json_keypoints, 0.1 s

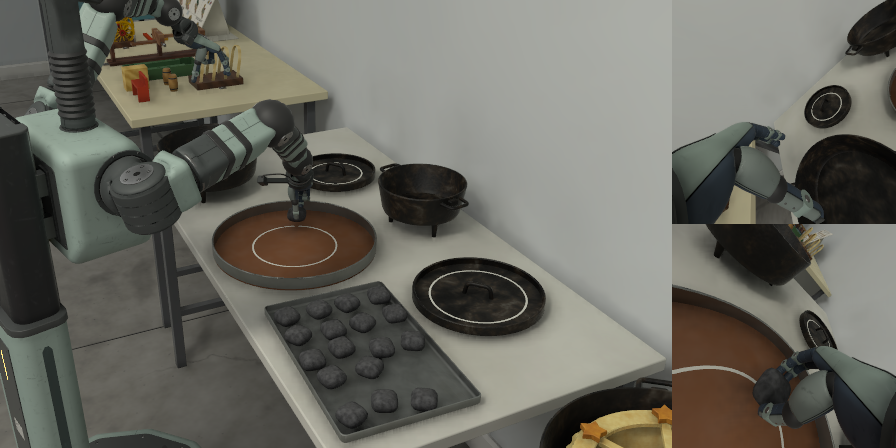R 592 69 793, -1 -1 -100, 66 75 -1, 39, tips 13 13 105, 20 64 105, 5 64 105, -8 36 46. L 565 398 1068, 1 0 -100, -100 -1 -1, 81, tips 13 11 103, 20 -89 104, 5 -89 105, -9 -34 56. Base. Camera -445 -1361 1675, 56 69 -46, 78 -63 0
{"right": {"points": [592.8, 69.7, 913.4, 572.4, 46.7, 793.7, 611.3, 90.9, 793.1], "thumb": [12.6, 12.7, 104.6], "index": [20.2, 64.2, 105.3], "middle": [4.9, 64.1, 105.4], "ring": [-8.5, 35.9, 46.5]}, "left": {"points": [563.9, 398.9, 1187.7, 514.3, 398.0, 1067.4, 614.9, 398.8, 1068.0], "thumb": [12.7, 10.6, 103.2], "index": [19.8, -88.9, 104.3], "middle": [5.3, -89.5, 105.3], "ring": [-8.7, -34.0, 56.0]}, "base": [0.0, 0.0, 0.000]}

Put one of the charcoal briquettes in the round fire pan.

{"right": {"points": [595.6, 79.9, 891.6, 581.7, 62.7, 771.6, 609.4, 96.1, 771.5], "thumb": [13.6, 27.7, 102.1], "index": [19.5, 56.7, 103.9], "middle": [4.5, 57.3, 104.1], "ring": [-8.4, 35.8, 46.6]}, "left": {"points": [563.8, 398.5, 1187.8, 514.2, 397.5, 1067.6, 614.8, 398.3, 1068.1], "thumb": [12.6, 10.3, 103.3], "index": [19.9, -89.0, 104.3], "middle": [4.9, -89.5, 105.3], "ring": [-8.7, -34.0, 55.9]}, "base": [0.0, 0.1, 0.000]}
